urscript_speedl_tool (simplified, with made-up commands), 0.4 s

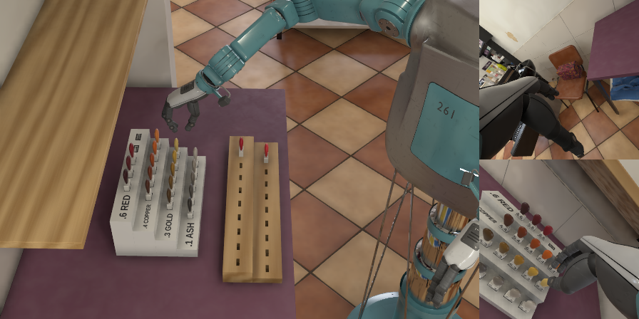R -151 1064 1297, -8 100 1, -100 -8 2, 17, tips 15 31 124, 24 63 125, 6 63 125. L 393 978 740, 0 100 0, 72 0 69, 96, tips 15 12 123, 21 -106 124, 4 -106 125. Base. Camera 1247, 0 67 74, 100 0 0

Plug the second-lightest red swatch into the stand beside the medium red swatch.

right: speedl(in_tool([-0.081, -0.189, 0.071, 0.00, 0.01, 0.00]), a=5)
right: rq_move(209)
right: set_thumb([0.000, 0.000, 0.000])
right: set_index([0.000, 0.000, 0.000])
right: set_middle([0.000, 0.000, 0.000])
left: speedl(in_tool([0.000, 0.000, 0.000, 0.00, 0.00, 0.00]), a=5)
left: rq_move(0)
left: set_thumb([0.000, 0.000, 0.000])
left: set_index([0.000, 0.000, 0.000])
left: set_middle([0.000, 0.000, 0.000])
set_base([0.000, 0.000, 0.000])
